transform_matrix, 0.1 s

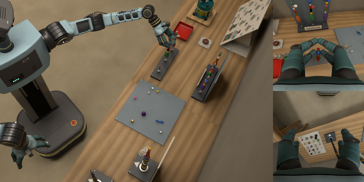R 499 -172 1132, 0 0 -100, 0 100 0, 112, tips 19 -66 131, 19 66 131, -19 66 131, -19 -66 131. L 409 743 992, 80 13 -59, 16 -99 0, 0, tips 19 5 130, 19 -8 130, -19 -14 131, -19 13 131. Base. Camera 966 -86 2239, -32 34 -88, 66 75 5
right matrix: -1.000 0.000 -0.002 0.499 0.000 1.000 -0.001 -0.172 0.002 -0.001 -1.000 1.132; gripper: 0.112; thumb: 0.019 -0.066 0.131; index: 0.019 0.066 0.131; middle: -0.019 0.066 0.131; ring: -0.019 -0.066 0.131
left matrix: 0.582 0.161 0.797 0.409 0.097 -0.987 0.128 0.743 0.807 0.003 -0.590 0.992; gripper: 0.000; thumb: 0.019 0.005 0.130; index: 0.019 -0.008 0.130; middle: -0.019 -0.014 0.131; ring: -0.019 0.013 0.131
base: 0.000 0.000 0.000

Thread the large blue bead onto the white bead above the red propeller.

right matrix: -1.000 0.000 -0.002 0.499 0.000 1.000 0.000 -0.172 0.002 0.000 -1.000 1.132
left thumb: 0.019 0.007 0.130; index: 0.019 -0.009 0.130; middle: -0.019 -0.011 0.130; ring: -0.019 0.011 0.130
